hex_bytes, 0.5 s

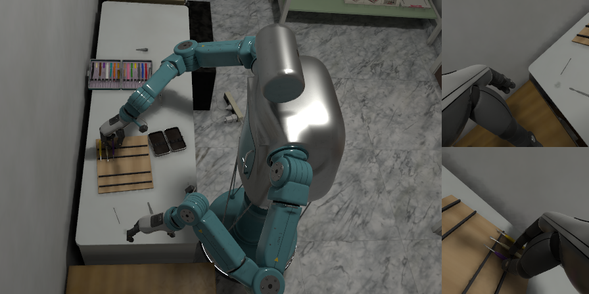R -211 1380 934, 3 99 -14, -98 0 -18, 5, tips 15 33 125, 16 61 126, 6 44 74. L -41 1265 550, 0 100 0, 100 0 9, 96, tips 15 12 123, 21 -106 124, 4 -106 125. Base. Camera 1598, 10 82 57, 99 -13 0

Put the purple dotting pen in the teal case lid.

8287B78867FE8087FDF3D800800800800800800800800800800800800800800800000800800800800800800800800800800800800
